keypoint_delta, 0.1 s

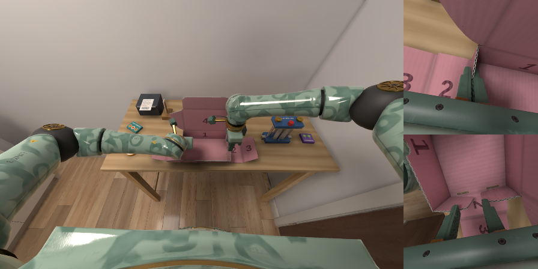R 120 507 331, 1 100 0, 0 0 100, 39. L -89 549 379, 2 76 64, 100 0 -2, 2. Base. Head 2 53. Camera 1409, 0 80 60, 100 0 0

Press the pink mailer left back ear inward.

R500505507500501496500501505 L500502502494502498503502497 B500500500
